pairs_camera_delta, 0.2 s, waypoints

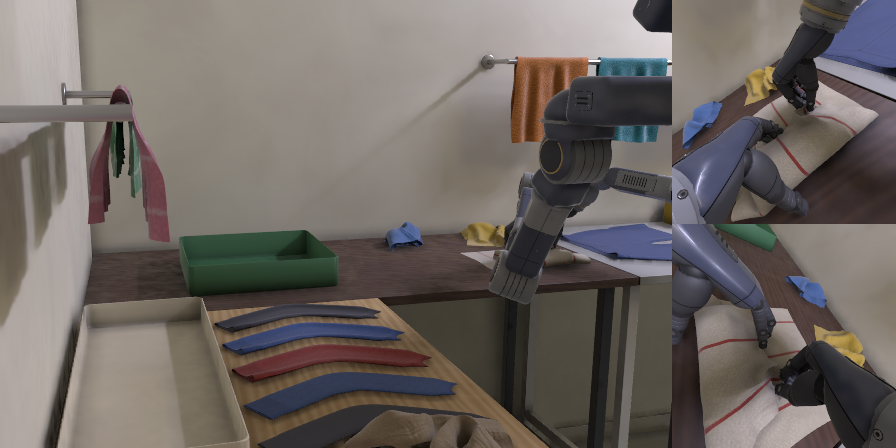R 564 71 1995, -5 99 9, -89 -9 45, 0, tips 14 41 125, 22 51 126, 4 48 126, -13 47 121, -27 49 109. L 499 86 1904, 16 96 24, 13 22 -97, 96, tips 15 12 123, 21 -107 124, 4 -108 125, -12 -107 122, -28 -105 102. Base. Camera 468, 0 -98 -19

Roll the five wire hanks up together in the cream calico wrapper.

R: position x=+0 y=+0 z=+0 thumb thumb_x=+2 thumb_y=+16 thumb_z=-6 index index_x=-2 index_y=-10 index_z=-3 middle middle_x=+0 middle_y=-5 middle_z=-2 ring ring_x=+0 ring_y=+0 ring_z=+0 little little_x=+0 little_y=+0 little_z=+0 | L: position x=+1 y=+5 z=+1 rotation rx=-0.3 ry=+0.0 rz=+0.0 thumb thumb_x=+0 thumb_y=+0 thumb_z=+0 index index_x=+0 index_y=+1 index_z=+0 middle middle_x=+0 middle_y=+1 middle_z=+1 ring ring_x=+0 ring_y=+0 ring_z=+0 little little_x=+0 little_y=+0 little_z=+0 | base forward=+0 left=+0 turn_left=+0.0
